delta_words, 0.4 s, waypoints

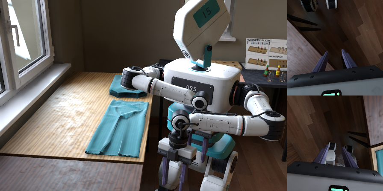R 231 726 1051, 1 100 1, -85 0 53, 56. L 121 731 876, -5 100 -8, 85 0 -53, 56. Base. Camera 1651, 1 39 92, 100 -2 0

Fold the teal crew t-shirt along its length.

R right 0 tipaway 0 L left 1 away 1 tipaway 0 B507499383
